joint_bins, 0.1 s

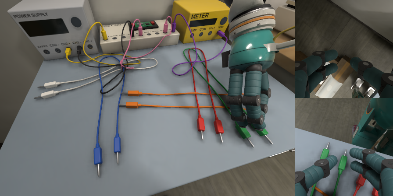R joints 95 57 -125 104 -44 70 105, 231 -235 42, -74 8 -66, -19 93 31, 19, tips 0 -19 145, 12 17 146, -12 17 146. L joints 111 88 -104 108 -92 83 -18, 449 424 239, 13 31 -94, 53 -82 -20, 18, tips 0 18 146, 12 -18 147, -12 -17 147. Torso joints 486. Base. Head -15 52. Camera 181 -19 235, 59 -15 -79, -25 -97 0

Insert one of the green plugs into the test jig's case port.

127 127 128 127 128 127 128 38 128 128 128 128 128 128 128 128 128 128 128 128 128 128 128 128 37 128 128 128 128 128 128 128 128 128 128 128 128 128 128 128
